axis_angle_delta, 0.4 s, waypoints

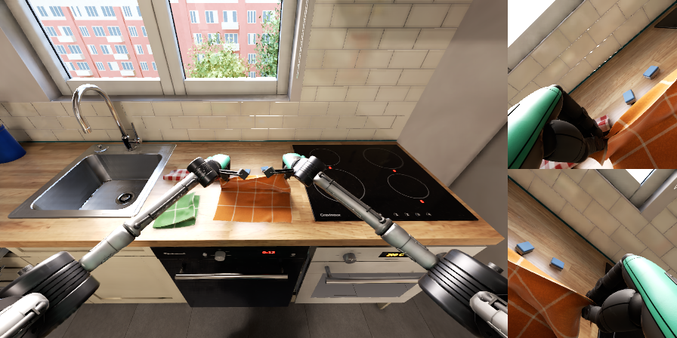R 627 -118 265, 32 2 -95, 94 7 32, 0, tips 13 40 125, 20 48 125, 3 47 125, -13 47 121, -28 49 109. L 625 102 260, 31 -3 -95, -94 10 -32, 0, tips 14 -38 126, 18 -51 126, 3 -48 126, -13 -47 122, -28 -49 110. Base. Head 0 39. Camera 88 0 733, 77 0 -63, 0 -100 0

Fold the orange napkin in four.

right position: -4.0 0.3 -1.8; rotation: 0.08 -1.00 0.00 3.7; gripper: 0.0; thumb: 0.5 2.6 -1.1; index: 0.0 -1.3 -0.6; middle: 0.1 -0.6 -0.3; little: 0.0 0.1 0.0
left position: -4.0 0.3 -1.7; rotation: -0.05 -1.00 0.00 3.7; thumb: 0.4 -2.8 -1.2; index: 0.1 1.4 -0.6; middle: 0.1 0.8 -0.4; ring: 0.0 -0.1 0.0; little: 0.0 -0.1 0.0
base: 0.0 0.0 0.0
head: 0.1 0.1
